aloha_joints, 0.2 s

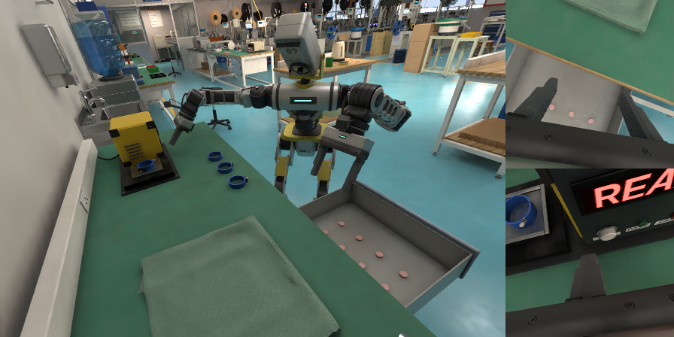R joints 65 89 -51 116 58 -91 -111, 422 -505 271, 44 -47 -76, -72 -69 1, 0. L joints 91 21 -58 57 -107 87 -4, 650 134 318, 41 -29 -86, -59 -81 0, 85. Torso joints 197. Camera 1163 120 663, -80 -30 -52, -30 95 -8
[1.582, 0.367, -1.005, 0.989, -1.860, 1.520, -0.074, 0.77, 1.138, 1.557, -0.882, 2.033, 1.007, -1.581, -1.933, 0.00, 0.197]

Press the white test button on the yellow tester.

[1.582, 0.365, -1.006, 0.984, -1.860, 1.519, -0.076, 0.77, 1.099, 1.695, -0.912, 2.053, 1.043, -1.422, -1.963, 0.00, 0.197]
